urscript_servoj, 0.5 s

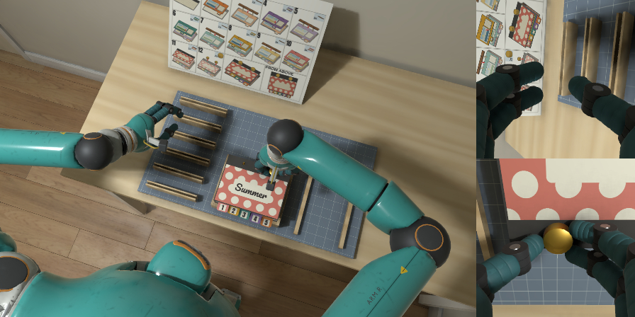R joints 85 51 -75 103 -94 83 157, 446 -124 903, 0 0 -100, -6 100 0, 18, tips 0 -18 146, 12 19 147, -12 15 146. L joints 55 70 -52 137 36 -62 79, 467 147 975, 69 -33 -64, -69 -2 -73, 20, tips 0 19 146, 12 -18 147, -12 -18 147. Torso joints 479. Base. Camera 165 -121 1839, 29 10 -95, 31 -95 0
servoj([1.4851, 0.8892, -1.3154, 1.8033, -1.6415, 1.4557, 2.7356]) # right
rq_move(218) # right
set_thumb([0.000, -0.018, 0.146]) # right
set_index([0.012, 0.019, 0.147]) # right
set_middle([-0.012, 0.015, 0.146]) # right
servoj([0.9671, 1.2276, -0.9041, 2.3883, 0.6271, -1.0892, 1.3802]) # left
rq_move(214) # left
set_thumb([0.000, 0.019, 0.146]) # left
set_index([0.012, -0.018, 0.147]) # left
set_middle([-0.012, -0.018, 0.147]) # left
set_torso([0.479])
set_base([0.000, 0.000, 0.0000])

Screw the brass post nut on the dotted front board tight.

servoj([1.4903, 0.8927, -1.3226, 1.8024, -1.6349, 1.4441, 1.6540]) # right
rq_move(181) # right
set_thumb([0.000, -0.026, 0.146]) # right
set_index([0.012, 0.029, 0.146]) # right
set_middle([-0.012, 0.026, 0.146]) # right
set_thumb([0.000, 0.020, 0.146]) # left
set_base([0.000, 0.000, 0.0001])
